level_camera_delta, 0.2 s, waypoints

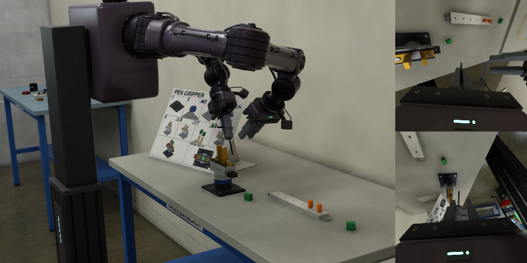R 126 397 1698, -50 73 46, -76 -13 -63, 25. L 75 416 1778, 12 84 -53, 34 -54 -77, 5. Base. Camera 621, -1 22 98, 100 5 0

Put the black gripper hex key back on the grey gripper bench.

R500500500500500500500 L502499487485478494496 B500500500
